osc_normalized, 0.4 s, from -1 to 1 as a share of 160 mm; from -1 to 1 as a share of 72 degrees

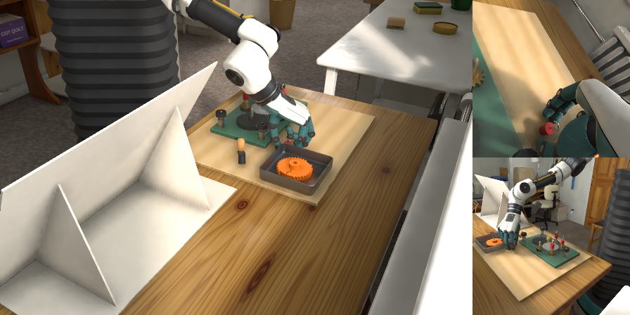R 453 -578 23, 0 0 -100, 100 5 0, 29, tips 15 25 124, 24 69 125, 7 69 125, -10 40 66, -21 39 60. Base. Camera 305 -1421 550, 3 83 -56, 100 -3 1

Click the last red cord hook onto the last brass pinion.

[0.000, 0.000, 0.000, 0.000, 0.000, 0.000, 0.71, 0.001, 0.072, 0.000, 0.000, -0.069, 0.000, 0.000, -0.068, 0.000, 0.000, 0.000, 0.000, 0.000, 0.000, 0.000, 0.000, 0.000, 0.000]
